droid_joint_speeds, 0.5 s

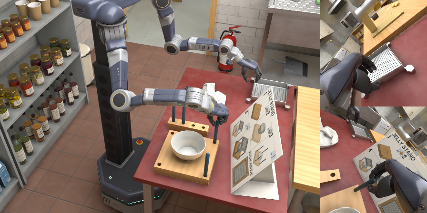R joints 44 50 -58 72 71 -69 -47, 582 -185 167, 7 9 -99, 56 82 11, 15, tips 15 32 124, 24 63 125, 6 61 125, -10 43 56, -22 42 51. L joints 42 19 -36 82 6 -45 7, 593 315 85, 26 5 -97, -95 -18 -26, 32, tips 15 -23 124, 21 -71 125, 5 -70 125, -12 -71 121, -28 -73 109. Torso joints 731. Base. Camera 916 -1296 1205, -37 67 -64, 88 48 0

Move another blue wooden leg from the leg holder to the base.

[0.32, -0.18, -0.12, 0.74, -0.17, -0.25, 0.40, 0.63, 0.000, -0.018, 0.000, 0.000, 0.014, 0.000, 0.000, 0.020, 0.000, 0.001, -0.002, 0.016, 0.001, -0.006, 0.014, 0.00, 0.00, 0.00, 0.01, 0.00, -0.01, 0.00, 0.67, 0.000, 0.000, 0.000, 0.000, 0.000, 0.000, 0.000, 0.000, 0.000, 0.000, 0.000, 0.000, 0.000, 0.000, 0.000, -0.002, 0.000, 0.000, 0.000]
